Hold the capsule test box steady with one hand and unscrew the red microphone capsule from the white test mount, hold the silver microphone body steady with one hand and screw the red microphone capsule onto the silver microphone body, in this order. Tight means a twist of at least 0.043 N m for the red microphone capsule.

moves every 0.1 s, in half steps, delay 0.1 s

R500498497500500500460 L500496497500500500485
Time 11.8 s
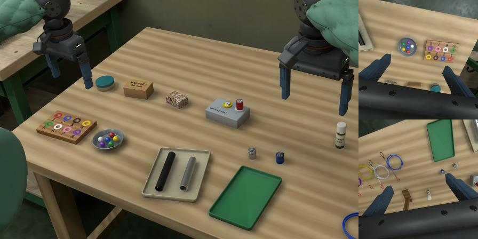C537 R552654461500600500418500558110e598617345 L413672532500600500419500558110e295636488

R496502508500506500460 L511500501499506498500
R491510526500516500460 L529504507498514494500
R483522548500526500463 L550512516497524490500
R476530565500536500500 L566516523496534485500
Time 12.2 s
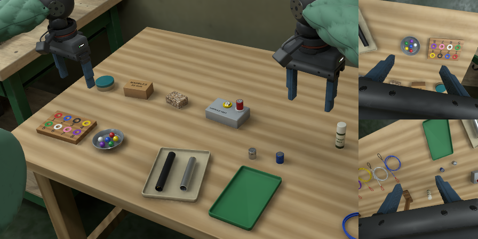C537 R550656466500600500424500564070e597617348 L417673533503600498423503564095e297636489

R471536577500544500500 L580520527496540483500
R470538580502544499500e464508585 L584520529496540480500e563502538
R468538584503544500500e458508590 L590520529498540478500
R468536584503544500500e455514590 L590518529499540477500
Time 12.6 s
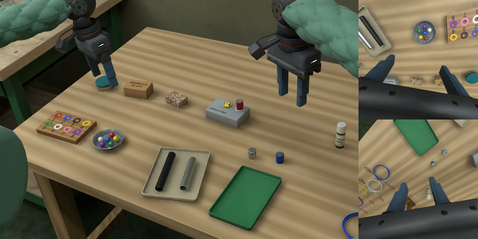C537 R544665484500600499448501586045e591618364 L435678540515599492447515583095e308636496

R468538584502544499500e452520590 L590520529501538476500
R467538585502546499500e446522595 L591520531502540475500
R467540588502546499500e441524594 L592522532502540475500
R470538585503544500500e440526590 L591520531505538475500
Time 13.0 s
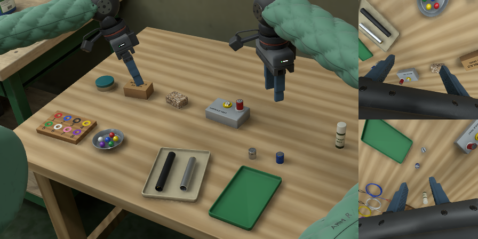C537 R537674503500600499480501598045e582620381 L454684547528595485477522595095e321639502

R467538585503544500500e434528589 L591520531507536474500
R470538583502544499500e430534588 L588518530507536474500
R467538585502544499500e421536590 L587522529507538474500
R468538584503544500500e417534588 L586528527508536475500
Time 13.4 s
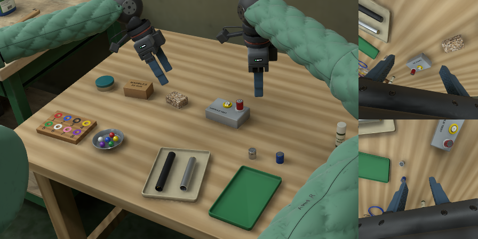C537 R530683522500600499513501599045e569624399 L474689555540589478509520597095e337644508

R468538584502544499500 L582534526508536475500
R470534580502544499500 L570536522508538478500
R473530570502544499500 L559536518509538479500
R479524556503544497500 L548528514511536483500
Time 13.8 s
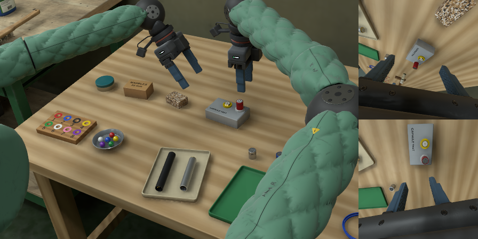C537 R523692541499600499546501589045e552630415 L491697561547582469540511591095e353653512

R483516545504540499500 L538522508511532485500
R487512532503530500500 L528514505508524488500e561522504
R491508518502518499500 L515508503505514493500
R497500505 L507498499
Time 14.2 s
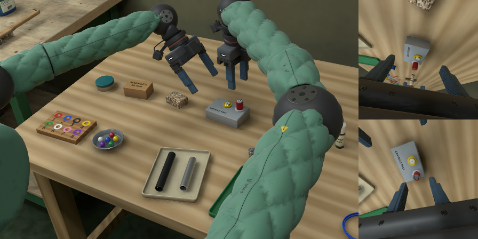C537 R519697551500600500568500574045e540635423 L498703563549579464559501581095e364659512

hold
hold
hold
R500498497
hold
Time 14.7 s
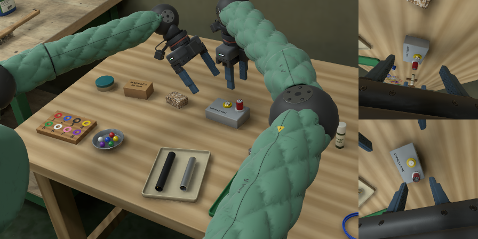C537 R519697551500600500568500573045e539635424 L499703563548580464560500580095e365659513

R500496494 L499494496
hold
hold
hold
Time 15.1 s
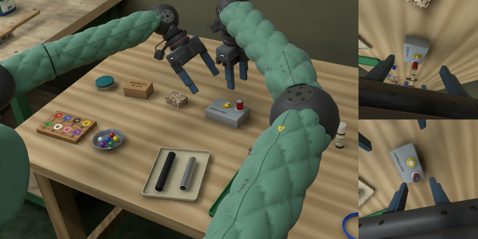C537 R519697551500600500568500573045e539635424 L498703563548580464560500580095e365658513

R500498494500500500486 L502498496
R501510492500506500500 L505514491
R503522487500514500500e485522510 L509530482
R503532485501518502500 L512544477
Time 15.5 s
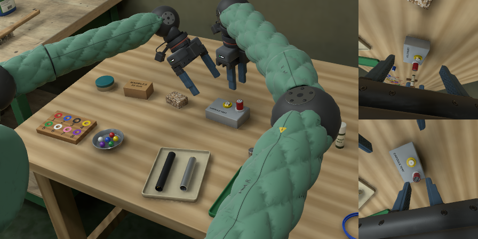C537 R519699550500600500571500571031e540636424 L499705562548580464560500580095e365659512

R504532483501520502500 L514546476500500497500
R503538485498516501500 L515544477
R501540489498510501500 L517536480500500500500
R499538493500506500500 L517528483
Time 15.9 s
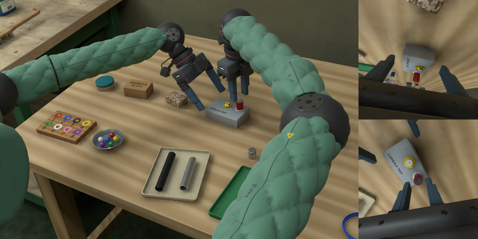C537 R520707548499600500579501561031e543638422 L502715558549579464560500580095e365665512

R502528496 L516520484
R499520496 L513514487e528512500
R499514496e474524516 L508510491
R500506497e473514515 L503502495
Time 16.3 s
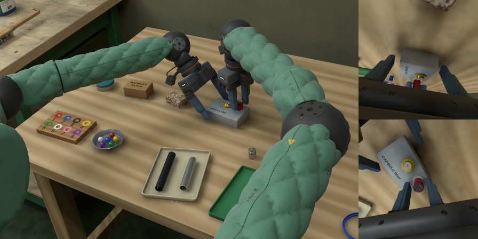C537 R520714547500600500580500560031e543643422 L505721555549579463560500580095e368667512

Re473516517
L500496497
L502496499500500500460
L502496499500500500460
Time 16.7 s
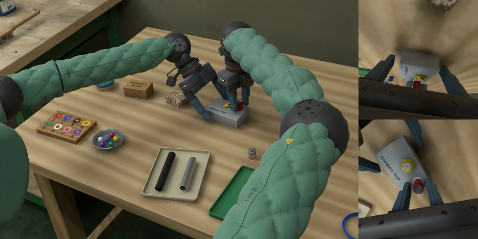C537 R520715548500600500580500560031e543642422 L505721555549579463560500580095e368667512

L500496497500500500460
L500496497500500500460
L500496497500500500490
L500496497500500500490
L500496497500500500490
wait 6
R500494494 L499496496
hold
